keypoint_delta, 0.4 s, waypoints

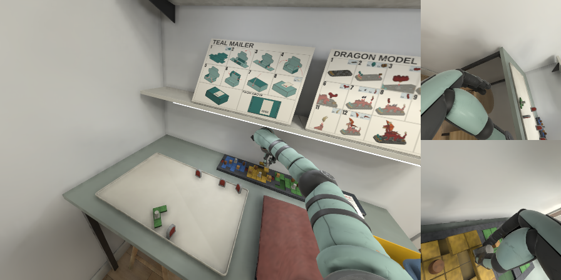R 367 446 598, -3 100 0, 98 3 20, 3, tips 13 27 105, 13 49 105, 6 37 56. L -278 410 -209, 60 -15 78, 65 -47 -59, 81, tips 13 10 103, 18 -89 104, 3 -90 105. Base. Head -33 18. Camera 525, 6 49 87, 99 -12 0

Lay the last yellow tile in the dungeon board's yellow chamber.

R503528505506500500498500496t500505498i501494498m500500501 L500500499499500501499500501 B500500500
